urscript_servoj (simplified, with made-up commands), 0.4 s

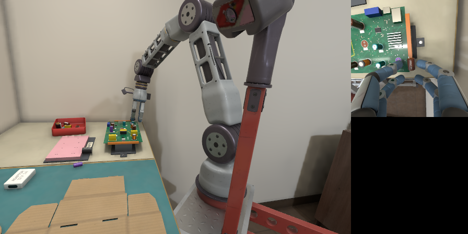R joints 21 20 106 12 57 23, 804 -140 857, 3 17 -99, 64 -76 -11, 28, tips 18 -21 147, 18 23 147, -18 19 146, -18 -19 147. Torso joints 226. Base. Camera 224 591 1129, 43 -87 -26, -88 -46 8
servoj([0.3646, 0.3490, 1.8459, 0.2020, 0.9921, 0.3994])
rq_move(198)
set_thumb([0.018, -0.021, 0.147])
set_index([0.018, 0.023, 0.147])
set_middle([-0.018, 0.019, 0.146])
set_ring([-0.018, -0.019, 0.147])
set_torso([0.226])
set_base([0.000, 0.000, 0.0000])

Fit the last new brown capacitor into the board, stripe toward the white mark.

servoj([0.6275, 0.3843, 2.0269, 0.9304, 1.0037, -0.3046])
rq_move(203)
set_index([0.018, 0.021, 0.147])
set_middle([-0.018, 0.020, 0.146])
set_ring([-0.018, -0.020, 0.147])
set_base([0.000, 0.000, 0.0002])
